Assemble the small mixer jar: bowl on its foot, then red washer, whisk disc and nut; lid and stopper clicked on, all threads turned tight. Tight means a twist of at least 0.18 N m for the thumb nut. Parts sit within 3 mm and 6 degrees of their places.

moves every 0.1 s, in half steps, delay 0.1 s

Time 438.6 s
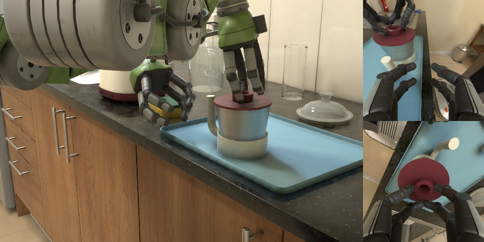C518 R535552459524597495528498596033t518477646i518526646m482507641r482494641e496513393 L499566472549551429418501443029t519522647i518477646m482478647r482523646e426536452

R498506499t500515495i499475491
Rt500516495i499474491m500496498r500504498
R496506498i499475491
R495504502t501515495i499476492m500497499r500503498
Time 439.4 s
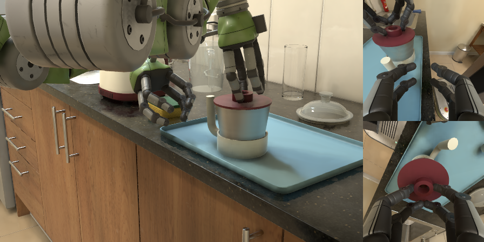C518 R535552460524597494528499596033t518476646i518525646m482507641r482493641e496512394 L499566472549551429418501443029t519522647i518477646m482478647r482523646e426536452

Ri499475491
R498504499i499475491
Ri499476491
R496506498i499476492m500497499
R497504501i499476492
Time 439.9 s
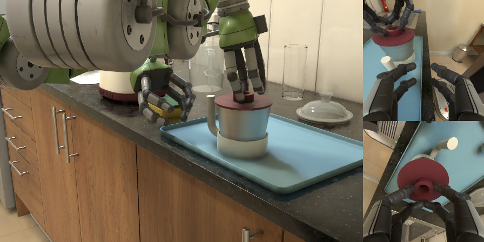C518 R536552460524597494528499596033t518476647i518525646m482506641r482494641e496513394 L499566472549551429418501443029t519522647i518477646m482478647r482523646e426536452

R498502504i499476492
R499502502i499477492r500503499
R500504500i499478492
Rt501516495i499478492m500498499r500502499
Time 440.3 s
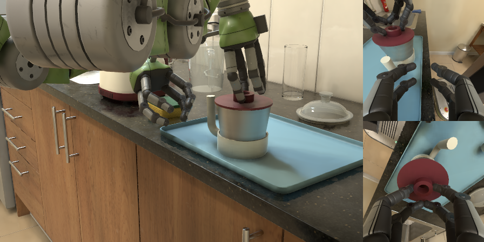C518 R536552460524597494528499596033t518476647i518524646m482507641r482493641e496513394 L499566472549551429418501443029t519522647i518477646m482478647r482523646e426536452

R498506499i498479493
Rt500515495i498479493m500499500r500502499
R499504502i498479493
R501502503i498479493
Rt500516495i498478493m500497499r500503499
R503500499t500518494i498476492m500495498r500505498
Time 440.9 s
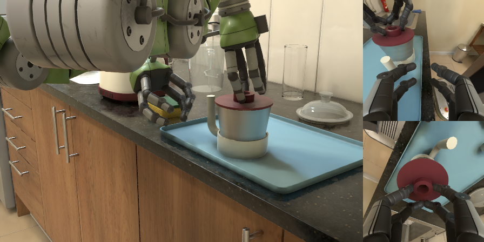C518 R536552460523597494528499596033t518475647i518524646m482507642r482493641e496512394 L499566472549551429418501443029t519522647i518477646m482478647r482523646e426536452

R501498498t500519494i498476491m500494497r500506497
R498502499i498476491m500495498r500505498
Rt501517494i498477492m500497498r500504498
R498504499t501517495i498479493m500498499r500502499
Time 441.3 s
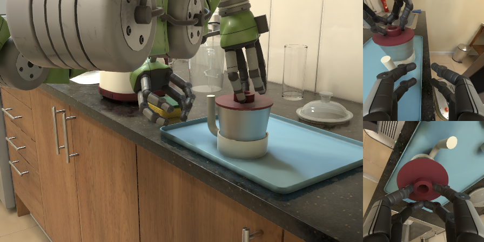C518 R536552460524597494528499596033t518475647i518524646m482506641r482494641e496512394 L499566472549551429418501443029t519522647i518477646m482478647r482523646e426536452

Rt501516495i498479493
R501504498i498479493
R502502496t500517495i498478493r500503499
R502502496t500517494i498477492m500496498r500504498
R504500497i498477491
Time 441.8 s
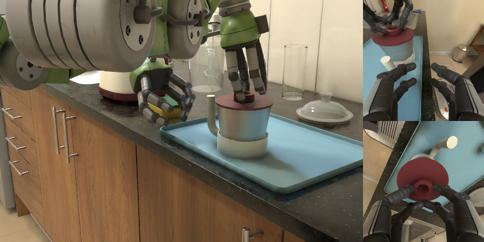C518 R536552460523597494528499596033t519475647i518524647m482507641r482494641e496513394 L499566472549551429418501443029t519522647i518477646m482478647r482523646e426536452

R504498493i498478492m500497499
R504500493i499477492
R502500492t500518494i499476491m500496498r500505498
R500498491i499475491m500495498
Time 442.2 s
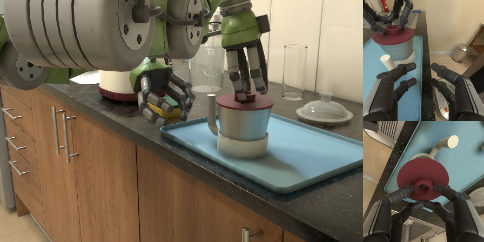C518 R537552460524597495528498596033t519476646i518524647m482507641r482494641e496513393 L499566472549551429418501443029t519522647i518477646m482478647r482523646e426536452

R499502493i499475491
R500504496i499475491r500504498
R499506497t500517494i499476491m500496498
R500506496t500516495i499477492m500497499r500503499
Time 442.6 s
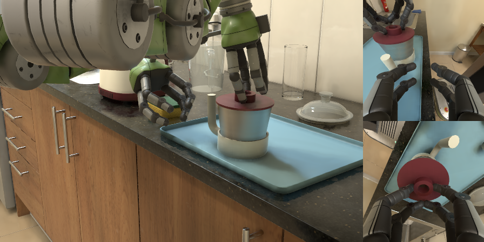C518 R537552459524597495528498596033t519476646i518524647m482506641r482494641e496513393 L499566472549551429418501443029t519522647i518477646m482478647r482523646e426536452

Rt500515495i499478492m500498499r500502499
R504504493i499477492
R502502492i499477492
R498502495i499477492
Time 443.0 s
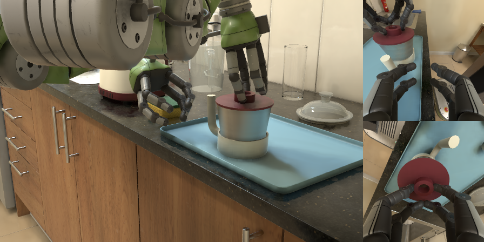C518 R537552459524597495528498596033t519476646i518525647m482507641r482494641e496513393 L499566472549551429418501443029t519522647i518477646m482478647r482523646e426536452

R497504496i499476491m500497498r500503498
R499506497
R500506496
R500506496t499518494i499472489m500494497r500506497
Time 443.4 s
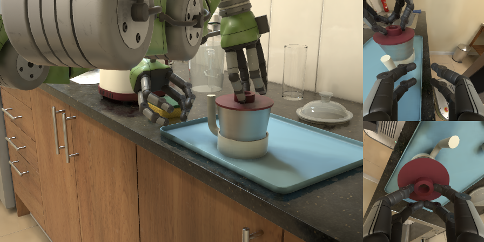C518 R536552459524597495528498596033t519477646i518525646m482507641r482494641e496513393 L499566472549551429418501443029t519522647i518477646m482478647r482523646e426536452

R499506493t499520493i499468487m500490496r500510496
R498504490t500521492i500467486m500489495r500511495
R501504494i500468487m500490495r500510495
R501506498t500518494i500471489m500493497r500507497
